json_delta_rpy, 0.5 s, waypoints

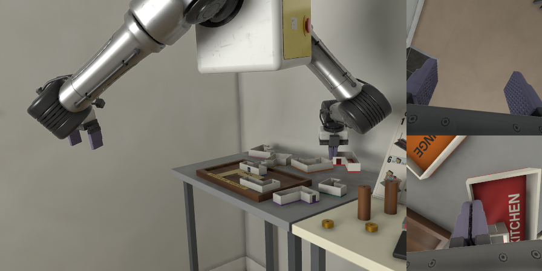R -83 -543 91, 6 -25 -97, -97 -24 0, 2. L 561 0 233, 0 -16 -99, -98 18 -3, 94. Base. Camera -282 861 462, 45 -87 -20, -89 -44 -6

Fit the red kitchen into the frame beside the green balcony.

{"right": {"position": {"x": -4.2, "y": -18.5, "z": 15.1}, "rotation": {"roll": -0.2, "pitch": -0.1, "yaw": -35.9}, "grip": 0.00}, "left": {"position": {"x": 0.0, "y": -0.1, "z": 0.1}}, "base": {"forward": 0.0, "left": -0.2, "turn_left": 0.0}}
